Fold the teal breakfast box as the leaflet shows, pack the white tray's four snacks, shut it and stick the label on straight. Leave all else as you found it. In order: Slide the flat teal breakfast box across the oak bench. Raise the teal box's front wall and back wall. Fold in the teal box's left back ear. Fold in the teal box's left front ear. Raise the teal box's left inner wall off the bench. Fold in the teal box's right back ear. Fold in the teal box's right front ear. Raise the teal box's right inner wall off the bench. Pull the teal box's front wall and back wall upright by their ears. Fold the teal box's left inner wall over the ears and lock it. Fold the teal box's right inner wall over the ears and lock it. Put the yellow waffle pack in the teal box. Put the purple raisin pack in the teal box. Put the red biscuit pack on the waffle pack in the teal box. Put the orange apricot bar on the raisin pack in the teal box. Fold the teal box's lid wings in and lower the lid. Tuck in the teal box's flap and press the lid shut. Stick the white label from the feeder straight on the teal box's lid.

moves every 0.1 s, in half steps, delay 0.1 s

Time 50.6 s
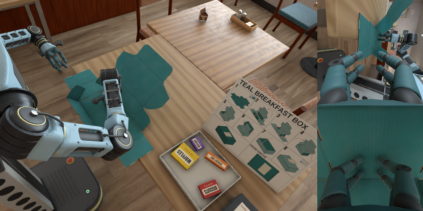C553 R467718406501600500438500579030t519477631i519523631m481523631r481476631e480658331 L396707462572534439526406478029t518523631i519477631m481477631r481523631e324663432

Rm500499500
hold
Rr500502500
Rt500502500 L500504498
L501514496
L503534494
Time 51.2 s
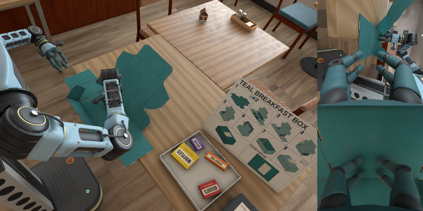C553 R467718406500600500439500579030t518477631i519523631m481523631r481476631e480658331 L396708462572534439526406478029t518523631i519477631m481477631r481523631e324663432

L505556493
Rr500503500 L515566482
L527562465
L542546445
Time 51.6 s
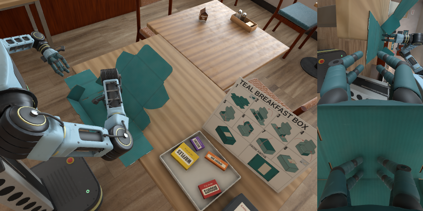C553 R467718406500600500438500579030t518477631i519523631m481523631r481476631e480658331 L398717461572533439526406479029t518523631i519477631m481477631r481523631e327666432

L554526431
L556496429504500503500
Rr500504500 L551462436509502507500
L541430449514506514500
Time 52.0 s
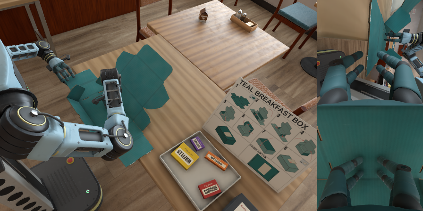C553 R467718406500600500438500579030t518477631i519523631m481523631r481476631e480658331 L406720450571535439527406478029t518523631i519477631m481477631r481523631e329669427

L532406460519510521500
L529394464525514528500
Rt501501500 L534392458530518530500
Rr500504499 L543398447534520533500m500501499
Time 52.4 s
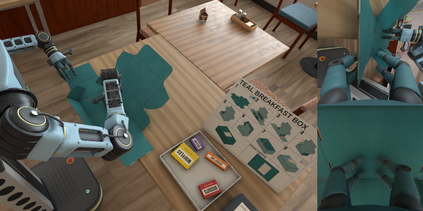C553 R467718406500600500438500579030t518477631i519523631m481523631r481476631e480658331 L412706443562552441537414464030t518523631i519477631m481475632r481523631e322664426

L551408436534518533500m500502499
Rm500498500 L559422425536516533500i500500501
Rt500501500m500499500r500502500 L564438418536514531500m500503499e572500578
Rr500498501 L566454414536510529500e602518568
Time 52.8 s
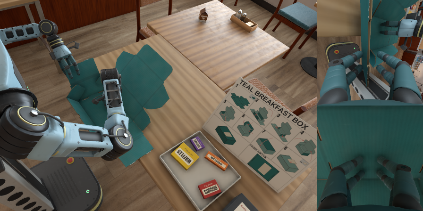C553 R467718406500600500438500579029t519477631i519523631m481523631r481479631e480658331 L420691432543574449548433443030t518523631i519477631m481475631r481523631e322659437

L568468412536504529500m500503499e631536548
L566482414535500527500
Rr500497500 L563494420531500524500
L552502432526500520500
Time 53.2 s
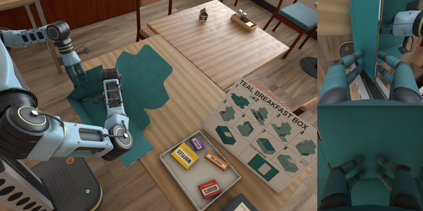C553 R467718406500600500438500579029t519477631i519523631m481523631r481479631e480659331 L431687418527590466556456429031t518523631i519476632m481477631r481523631e342664447

Rr500496500 L537504451518500513500i500502499
L522504469511500508500
Lm500503500
Ri500502501r500498501 L502500500500500500500
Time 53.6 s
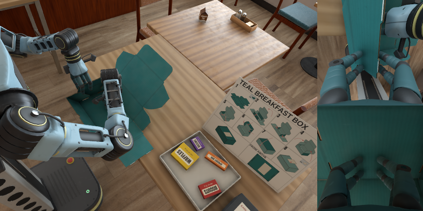C553 R467718406500600500438500579029t519477631i519523631m481523631r481476631e480659331 L437687410519595476559469425031t518523631i519476631m481477631r481523631e360668446

L496498516495500495500i500503499
Rt499501501 L489494539485500490500
L481490568478500483500i500501500m500502500
Rm500499500r500499501 L473484591473500478500i500499500m500501500
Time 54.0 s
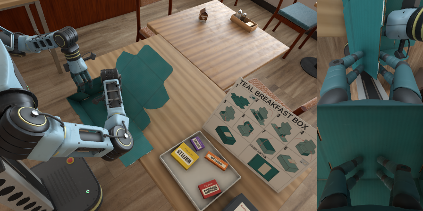C553 R467718406500600500438500579029t519478631i519523631m481523631r481477631e480659331 L436687414522593471557464427029t518523631i519478631m481478631r481523631e358667446

Rm500501500 L472476603471500476500
Rm500501500 L474464605473500478500
L480448600476498481500m500499500
Rt499500500r500499500 L487438593482498485500
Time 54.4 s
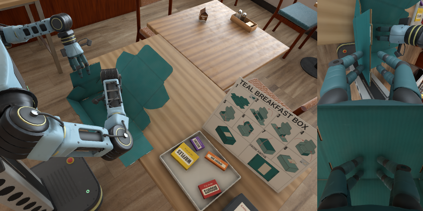C553 R467718406500600500439500579029t518478631i519523631m481523631r481476631e480658331 L432682431534583456551445434030t518523631i519477631m481478631r481523631e342661449

L490434585484498488500
Rt500499500 L492440574487498490500m500499500
L494454556491498493500
R501504496 L498472532497498495500
